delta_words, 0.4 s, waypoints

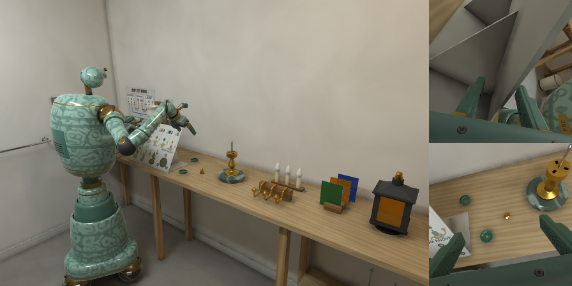R -166 420 1531, 40 77 49, 77 1 -64, 110. L -562 585 1939, 46 49 -74, -54 -50 -67, 45. Base. Camera 726, 0 31 95, 100 1 0

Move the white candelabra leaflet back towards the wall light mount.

R right 0 L left 29 up 32 away 43 close 5 B500500500
